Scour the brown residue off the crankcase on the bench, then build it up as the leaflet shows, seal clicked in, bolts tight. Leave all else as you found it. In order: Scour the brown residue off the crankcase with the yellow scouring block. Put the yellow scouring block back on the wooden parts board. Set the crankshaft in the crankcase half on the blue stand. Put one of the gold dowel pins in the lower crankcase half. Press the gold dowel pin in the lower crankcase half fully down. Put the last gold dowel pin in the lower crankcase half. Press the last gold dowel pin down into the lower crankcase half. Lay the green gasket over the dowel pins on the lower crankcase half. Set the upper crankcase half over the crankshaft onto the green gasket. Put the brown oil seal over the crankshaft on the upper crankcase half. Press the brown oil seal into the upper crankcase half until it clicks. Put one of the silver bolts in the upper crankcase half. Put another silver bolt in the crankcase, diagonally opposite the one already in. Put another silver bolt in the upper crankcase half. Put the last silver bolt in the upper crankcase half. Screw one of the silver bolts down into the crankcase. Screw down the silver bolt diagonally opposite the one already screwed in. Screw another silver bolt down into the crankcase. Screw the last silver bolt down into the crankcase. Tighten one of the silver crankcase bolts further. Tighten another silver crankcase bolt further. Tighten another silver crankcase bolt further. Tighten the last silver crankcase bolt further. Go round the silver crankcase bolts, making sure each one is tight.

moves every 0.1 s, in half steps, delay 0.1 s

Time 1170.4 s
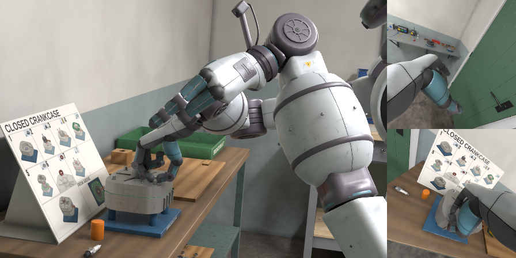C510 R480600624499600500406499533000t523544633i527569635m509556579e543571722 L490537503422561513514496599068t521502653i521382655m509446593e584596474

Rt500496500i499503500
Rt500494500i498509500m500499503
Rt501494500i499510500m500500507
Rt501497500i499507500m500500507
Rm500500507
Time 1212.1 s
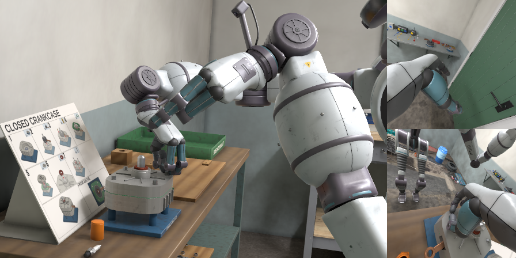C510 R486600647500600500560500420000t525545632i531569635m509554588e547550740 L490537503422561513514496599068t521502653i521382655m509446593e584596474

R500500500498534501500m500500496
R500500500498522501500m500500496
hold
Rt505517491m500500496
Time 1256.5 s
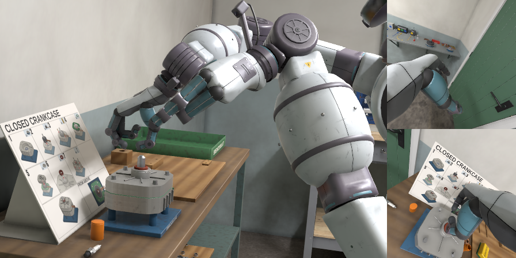C510 R464582634500600501402500518009t524538633i526579635m509554593e544510730 L490537503422561513514496599068t521502653i521382655m509446593e584596475

R511500508498464501500
R511498508497464499500
R511500508499462498500
R513500507500462500500
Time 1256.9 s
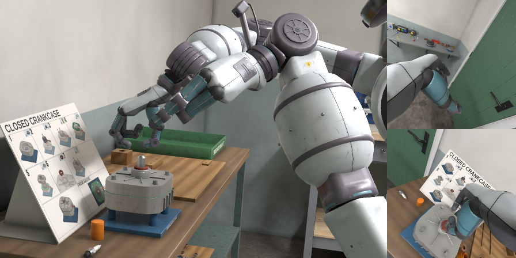C510 R467581636500600500400500492009t524538633i526579635m509554593e548511738 L490537503422561513514496599068t521502653i521382655m509446593e584596475

R513502507500464500500e521510534
R511500508497466499500e519504530
R511500508497466499500
R508500507499470498500
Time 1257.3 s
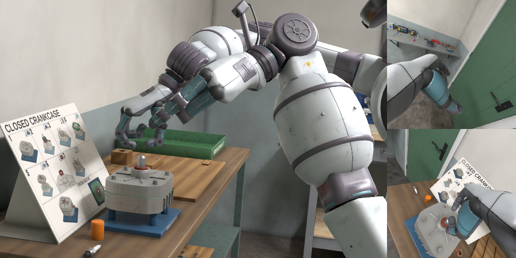C510 R469582637499600500406499467009t524538633i526579635m509554593e552513744 L490538503422561513514496599068t521502653i521382655m509446593e584596475

R506498503500478500500
R504502503500488500500
hold
hold
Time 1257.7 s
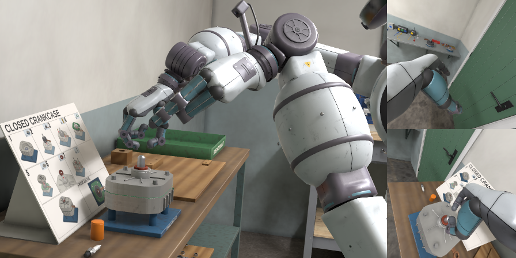C510 R470582638499600500411499454009t524538633i526579635m509554593e554514747 L490537503422561513514496599068t521502653i521382655m509446593e583596474

R500500500499500498500
hold
hold
hold
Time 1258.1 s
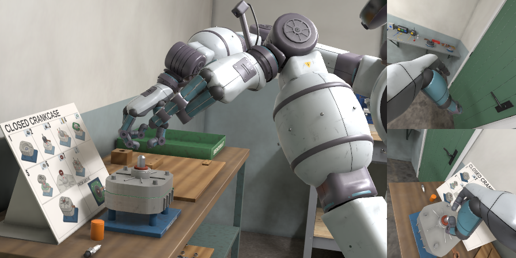C510 R470582638500600500411500454009t524538633i526579635m509554593e554515747 L490537503422561513514496599068t521502653i521382655m509446593e584596474

R503500501500492500500
R505500502500484500500
R507500505500476500500
R508500507500472500500
R511500508500468500500
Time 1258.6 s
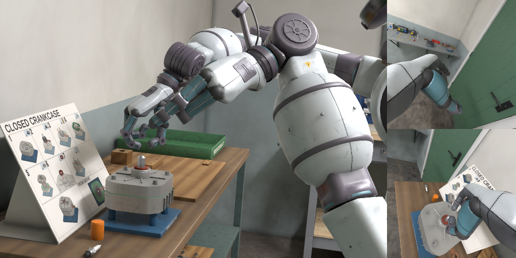C510 R471582638500600500416500446009t524538633i526579635m509554593e555516749 L490537503422561513514496599068t521502653i521382655m509446593e584596474

R513502507500464500500e507516512
R512500505500462500500e506518510
R511500508499462498500e506520510
R510496506497462499500
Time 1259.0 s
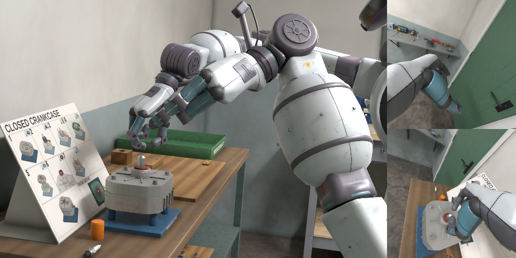C510 R474582640499600501432500427009t524538633i526579635m509554593e557520752 L490538503422561513514496599068t521502653i521382655m509446593e583596474

R513506507499462498500
R513504507500462500500
R511500508500462500500
R511500508500464500500
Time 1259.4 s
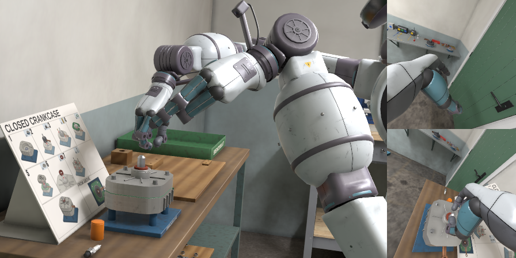C510 R476582641499600500454499411009t524538633i526579635m509554593e557525753 L490537503422561513514496599068t521502653i521382655m509446593e584596474

R511500508502464499500e492520493
R513500507502462499500e490516490
R512500505501462497500e489518488
R512500505499462498500e489520488
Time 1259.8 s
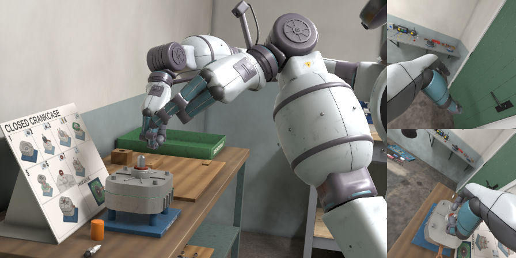C510 R479582643499600500478500402009t524538633i526579635m509554593e556530752 L490538503422561513514496599068t521502653i521382655m509446593e584596474

R511502508500462500500e488518486
R511502508502462499500e487516484
R510500506502464499500e485512481
R510504506502464499500e485512481
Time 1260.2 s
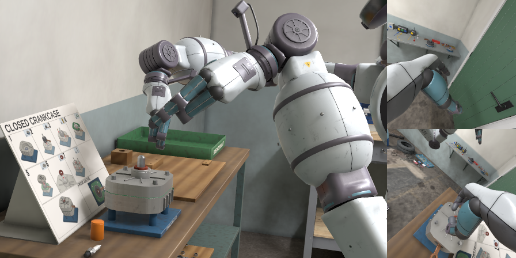C510 R481582644499600500505500400009t524538633i526579635m509554593e554534749 L490537503422561513514496599068t521502653i521382655m509446593e584596474

R509502504500462500500e484508479
R510504506502462499500
R509504504502462499500
R506504503502464499500
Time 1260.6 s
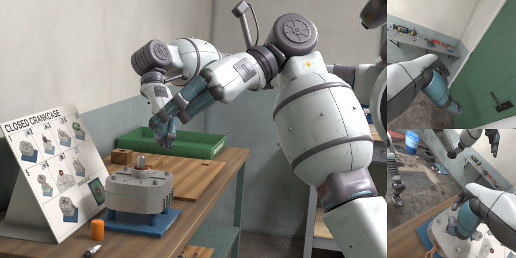C510 R483582645499600499528500404009t524538633i526579635m509554593e551536746 L490537503422561513514496599068t521502653i521382655m509446593e584596474

R506504503502466499500
R505504504502470499500
R506506503502474499500e488500482
R507522505500484500500
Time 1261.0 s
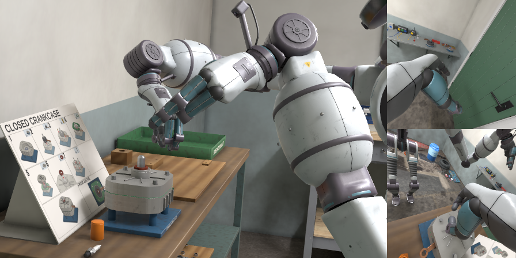C510 R485583646499600500553500415009t524538633i526579635m509554593e547538741 L490537503422561513514496599068t521502653i521382655m509446593e584596474

R512538505
R509550504e507524508
R504550503e500518500
R498546501
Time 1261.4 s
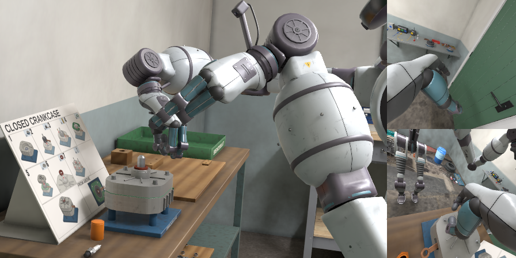C510 R486590647499600500559500419009t524538633i526579635m509554593e547541741 L490537503422561513514496599068t521502653i521382655m509446593e583596474

R500540500
R500522500500500500500
hold
R500500500
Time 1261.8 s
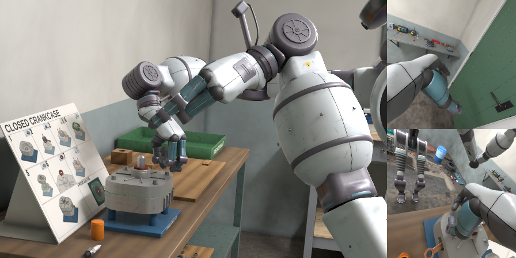C510 R486598647500600500559500419009t524538633i526579635m509554593e548545741 L490537503422561513514496599068t521502653i521382655m509446593e583596474

hold
hold
hold
R500502500
R500506500
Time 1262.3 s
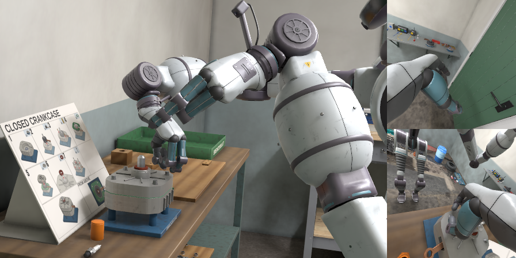C510 R486598647499600500559500419009t524538633i526579635m509554593e547545741 L490537503422561513514496599068t521502653i521382655m509446593e583596474

R500510500501500497500
R498510501
hold
hold
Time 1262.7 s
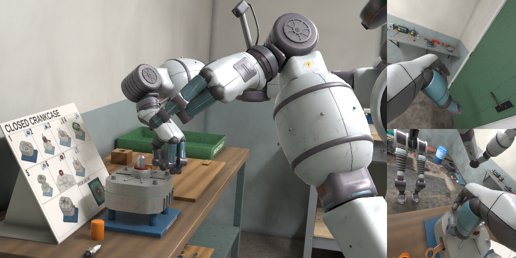C510 R486599647501600500559500419009t524538633i526579635m509554593e547546740 L490537503422561513514496599068t521502653i521382655m509446593e584596474

R502500499
hold
hold
hold
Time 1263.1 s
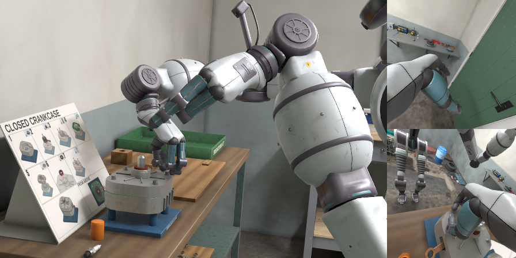C510 R486599647501600500559500419009t524538633i526579635m509554593e547546740 L490537503422561513514496599068t521502653i521382655m509446593e583596474

R500502500498500501500
hold
R500504500
hold
hold
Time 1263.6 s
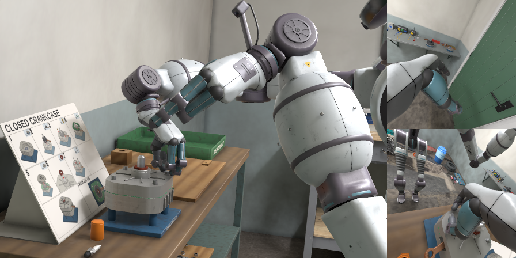C510 R486600647500600499559500419009t524538633i526579635m509554593e547546740 L490537503422561513514496599068t521502653i521382655m509446593e583596474

hold
Ri500498500
R500500500501502502500t500503500i500495500
hold
R501500502502502499500t500504500i500495500
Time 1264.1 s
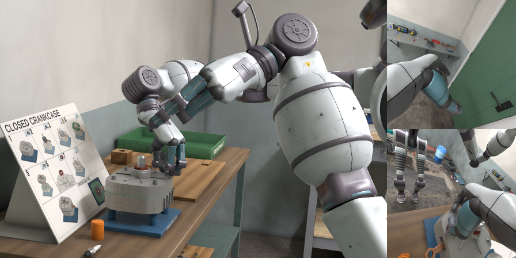C510 R486600647499600500558500419006t524539633i526576635m509554593e548546741 L490537503422561513514496599068t521502653i521382655m509446593e583596474

R501500502502502499500i500495500
R500500500500506500500t500503500i500495500
R500500500500520500500t500503500i501495500e512494518
R500500500500534500500t500504500i500495500
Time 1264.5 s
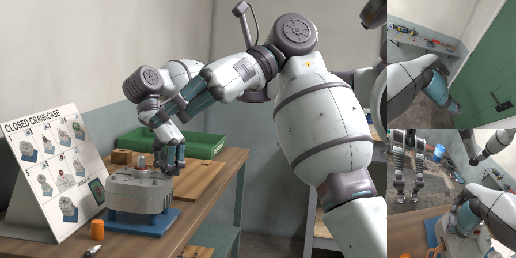C510 R486600647500600500556501417000t524542633i527571636m509554593e548546741 L490537503422561513514496599068t521502653i521382655m509446593e583596474

R501498502498528501500t500499500i500499500
Rt501505497i501494496m500500498
Rt502512493i502489492m500499496
R497502499500500500500t503517491i504484489
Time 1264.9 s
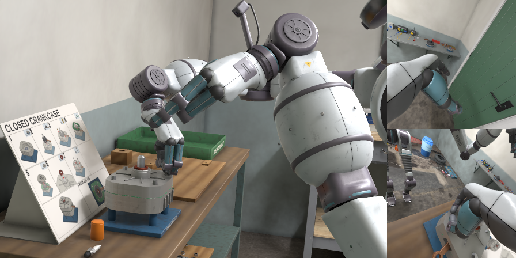C510 R487600647500600500542500409000t524543633i527569635m509554592e551545745 L490537503422561513514496599068t521502653i521382655m509446593e584596474

Ri503485490m500500496
R497500499500510500500t503517492i504483490m500500496
R497500499500528500500m500500496
R498502501500532500500m500500496e519492526
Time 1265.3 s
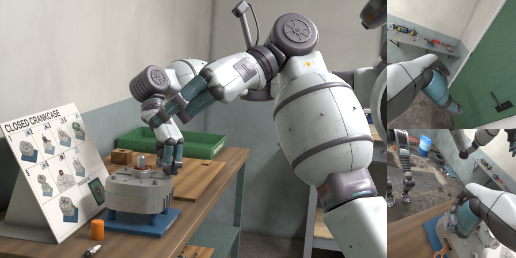C510 R486600647500600500538500408000t524544633i528569636m509553587e551546746 L490537503422561513514496599068t521502653i521382655m509446593e584596474

R497502499500520500500
Rm500500496
hold
Rm500501497
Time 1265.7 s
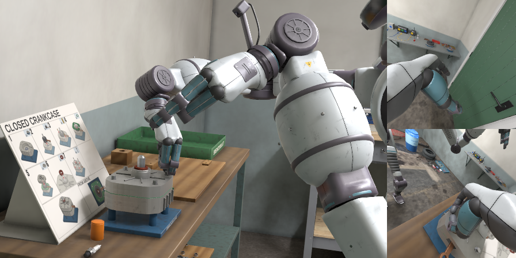C510 R486600647500600500527500404000t523544633i527569636m509553582e554544749 L490537503422561513514496599068t521502653i521382655m509446593e583596474

R496502500500504500500
R496502500500520500500
R496502500500534500500m500501498
R496502500500528500500
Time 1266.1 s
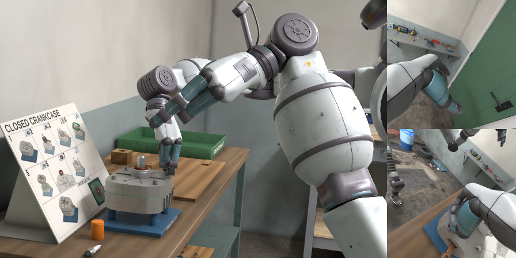C510 R487600647500600500519500402000t522544633i527569636m509555580e555544750 L490537503422561513514496599068t521502653i521382655m509446593e583596474

hold
R496502500500504500500
hold
hold
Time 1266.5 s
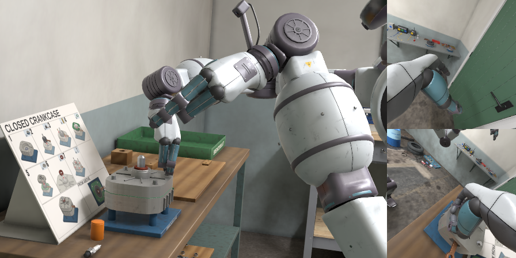C510 R487600647500600500510500400000t521544633i527569636m509555579e557544753 L490537503422561513514496599068t521502653i521382655m509446593e583596474

R494504501500520500500e512488514
R494504501500536500500
R494504501500530500500
hold
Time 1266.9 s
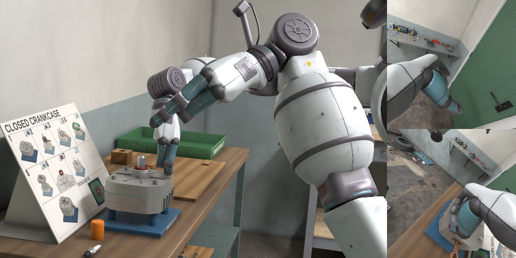C510 R487600647500600500495500400000t520544633i527569636m509555578e559542755 L490537503421560513514496599068t521502653i521382655m509446593e584596474

Rt508518491m500501500
hold
hold
R492504502501520502500
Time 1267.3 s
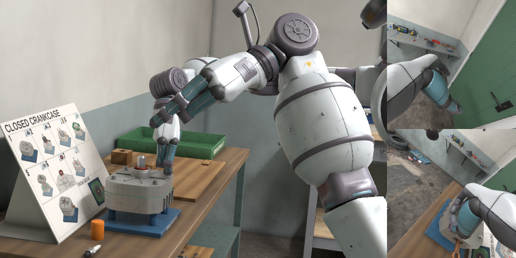C510 R487600647500600500493500400000t520544633i527569636m509556578e559541756 L490537503421561513514496599068t521502653i521382655m509446593e584596474

R492502502500536500500
R492502502498530501500
R490502503498514501500
hold
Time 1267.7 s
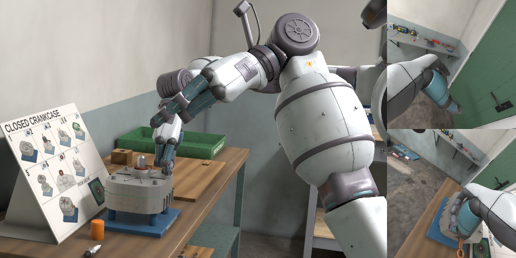C510 R487600647500600500476500403000t520543633i527568636m509556578e562540758 L490537503421560513514496599068t521502653i521382655m509446593e584596474

hold
R497502499500500500500
hold
hold
Rt509518491
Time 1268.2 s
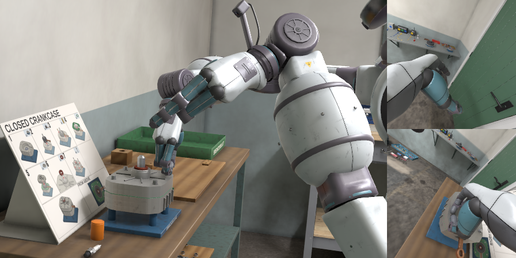C510 R487600647500600500476500403000t520543633i527568636m509556578e562540759 L490537503422561513514496599068t521502653i521382655m509446593e583596474

R500500500
hold
hold
hold
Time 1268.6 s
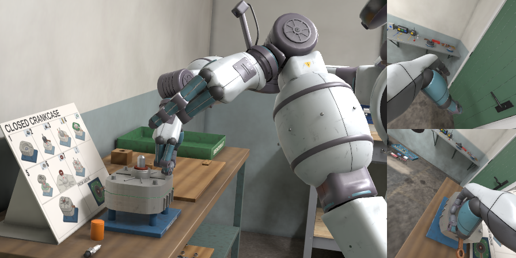C510 R487599647500600500476500403000t522543633i527568636m509556578e562540759 L490537503422561513514496599068t521502653i521382655m509446593e584596474

Rt507518491i503485490
Rt504509496i502492495
Rt500499500i499500500
Ri499501500
Ri499502500
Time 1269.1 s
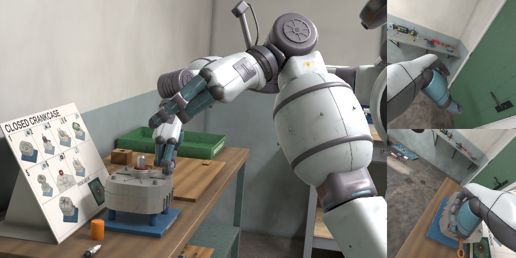C510 R487600647500600500476500403000t522543633i528568636m509556578e562540759 L490537503422561513514496599068t521502653i521382655m509446593e584596474

Rt500498500
Rt500497500i499506500m500499505
Rt501494500i499509500m500499507
Rt502494500i499509500m500500507
Rt501496500m500500507
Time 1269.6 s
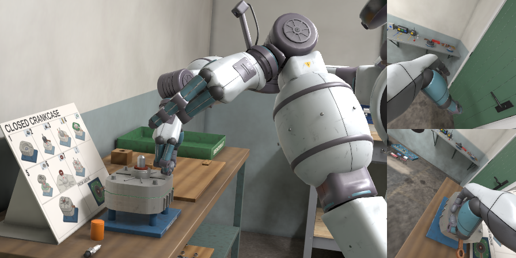C510 R487600647500600500476500403005t522540633i527574636m509555583e562540759 L490537503422561513514496599068t521502653i521382655m509446593e584596474

Rt501499500m500500507
R496500500t500501500m499499506
R492502502
R493502504
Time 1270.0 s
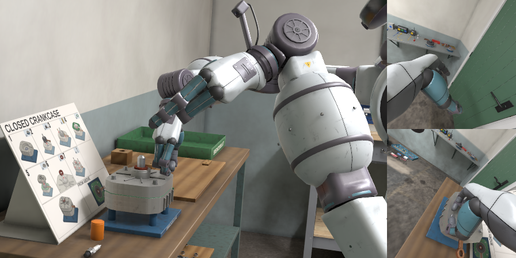C510 R487599647500600500476500403011t524536633i526579636m509555591e562540759 L490537503422561513514496599068t521502653i521382655m509446593e584596474

Ri500500499m500500501
hold
hold
hold
R500476500t500498500i499502500
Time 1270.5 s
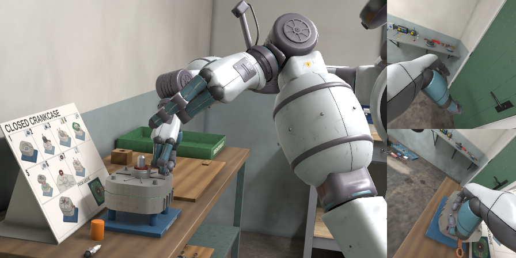C510 R486600647500600500476500403010t524537633i526579635m508554593e562540758 L490537503422561513514496599068t521502653i521382655m509446593e584596474

R498452501t500494500i499506500
R497424506t501490502i499509500e501460502
R498420513502502499500t501499500i500501500
R495428519497512499500t500498500i500501500
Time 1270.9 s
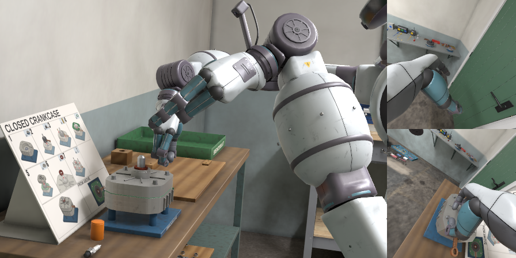C510 R485592648500600500476500403018t524532633i525585635m508554593e562536759 L490537503422561513514496599068t521502653i521382655m509446593e584596474

R494454522494524497500t500497499i500503500
R494474522490532494500t500491501i499508501
R496484518488536495500t497490507i498510507e531486526
R496488518488538495500t495489512i497509511
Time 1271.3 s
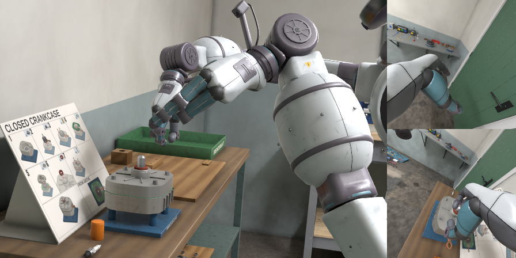C510 R484580652501600496462497407024t524527634i525589635m508554593e566531762 L490537503422561513514496599068t521502653i521382655m509446593e583596474

R495486519488538495500t497489515i497511515
R495486524488538495500t500490513i499507512
R494486526489538497500t503490508i499510508
R494486526489538497500t502491503i500510503e534482524
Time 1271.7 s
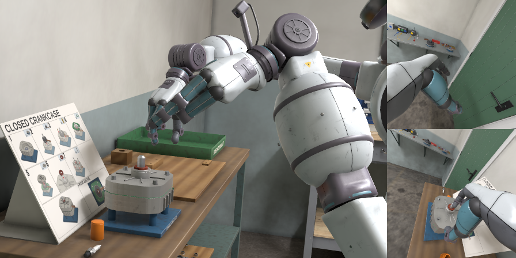C510 R483578655503599487439492421045t521513650i522603652m508554593e572529767 L490537503422561513514496599068t521502653i521382655m509446593e584596474

R494486526489538497500t500494501
R494486526488538495500t499495500
R495488528488538495500
R494486526489538497500
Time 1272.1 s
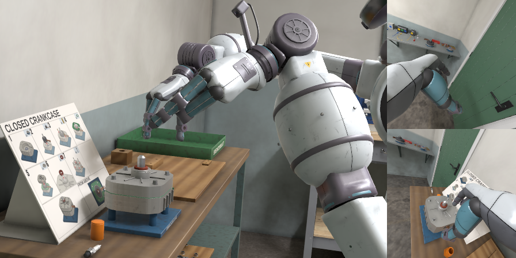C510 R482575660501598479420488441059t522504653i521613655m508554593e579526772 L490537503422561513514496599068t521502653i521382655m509446593e584596474

R494486526489538497500
R494486526488538495500e524492514
R494486526488538495500e524490514
R495486528489538497500e524494514
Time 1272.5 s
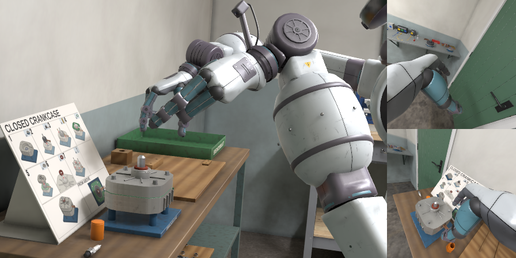C510 R481572665497596471407487466061t522503653i521613655m508554593e584525775 L490537503422561513514496599068t521502653i521382655m509446593e584596474

R496486525489536497500e520496512
R494486526488538495500
R496486525488538495500
R496488525490538494500
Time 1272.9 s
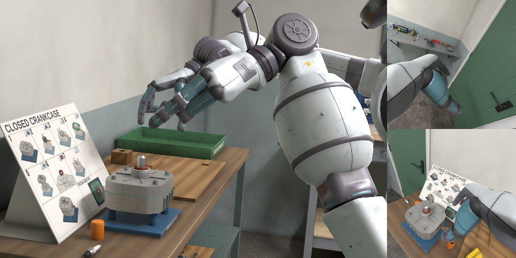C510 R479568671491593464401488493061t522503653i521613655m508554593e588524778 L490537503422561513514496599068t521502653i521382655m509446593e584596474

R496486525491538496500
R494486526489538497500
R494486526489538497500e503496501
R496488525488536495500e502488499
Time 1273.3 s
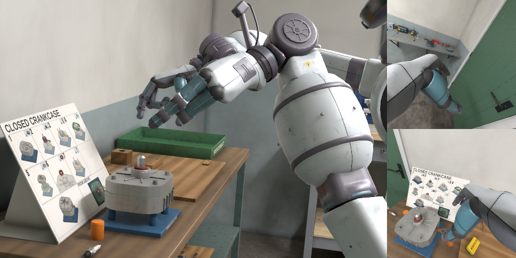C510 R478566676484590460402492520061t522503653i521613655m508554593e590524779 L490537503422561513514496599068t521502653i521382655m509446593e584596474

R497488523490534494500
R496486518491532496500
R497490515494526497500
R496494514496520497500
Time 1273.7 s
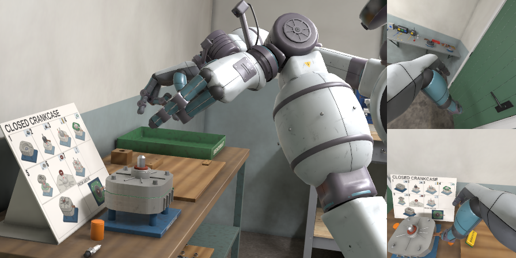C510 R477563680477588458410497544061t522503653i521613655m508554593e590523779 L490537503422561513514496599068t521502653i521382655m509446593e583596474

R497496511496514497500
hold
hold
hold
